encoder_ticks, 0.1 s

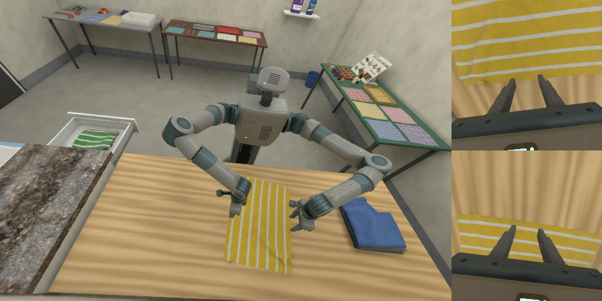R joints 117 25 -122 105 -70 65 -16, 579 -115 882, 0 0 -100, -100 9 0, 54. L joints 106 38 -107 102 101 -80 -34, 608 204 881, -1 0 -100, -100 9 1, 56. Torso joints 591. Base. Camera 897 -217 1752, -63 3 -77, -9 99 11
3380,2331,655,3247,1253,2793,1870,54,3251,2482,827,3209,3194,1134,1662,56,591,0,0,2048

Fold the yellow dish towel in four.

3356,2315,628,3265,1213,2745,1922,54,3214,2485,816,3202,3161,1160,1633,56,591,0,0,2048
